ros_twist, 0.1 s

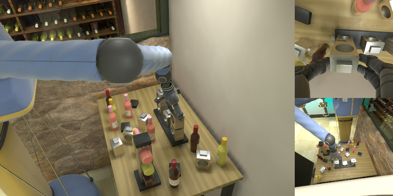R 833 -249 204, 25 -1 -97, 1 100 0, 62, tips 0 -42 176, 15 42 178, -15 42 178. Base. Camera 464 -1070 1010, 20 77 -61, 95 -31 -8

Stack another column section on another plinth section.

twist: {linear: {x: 0.002, y: 0.000, z: -0.022}, angular: {x: 0.00, y: 0.00, z: 0.00}}
gripper: {position: 0.047}
thumb: {thumb_x: 0.000, thumb_y: 0.000, thumb_z: 0.000}
index: {index_x: 0.000, index_y: 0.000, index_z: 0.000}
middle: {middle_x: 0.000, middle_y: 0.000, middle_z: 0.000}
cmd_vel: {linear: {x: 0.000, y: 0.000}, angular: {z: 0.00}}
